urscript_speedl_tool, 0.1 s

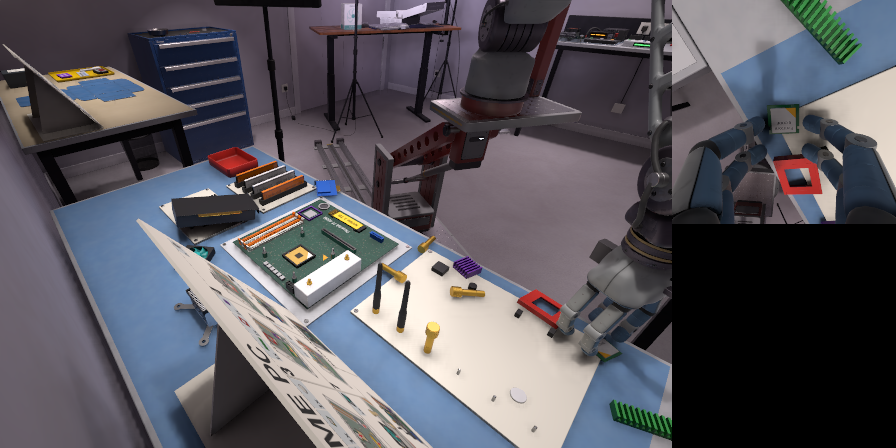R 383 421 308, 0 100 0, -94 0 -35, 42, tips 18 -29 147, 18 29 147, -18 29 146, -18 -29 146. Base. Camera 439, 0 59 81, 100 1 0

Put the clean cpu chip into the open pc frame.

speedl(in_tool([0.001, 0.003, -0.008, 0.00, 0.00, 0.00]), a=5)
rq_move(171)
set_thumb([0.000, 0.000, 0.000])
set_index([0.000, 0.000, 0.000])
set_middle([0.000, 0.000, 0.000])
set_ring([0.000, 0.000, 0.000])
set_base([0.000, 0.000, 0.00])
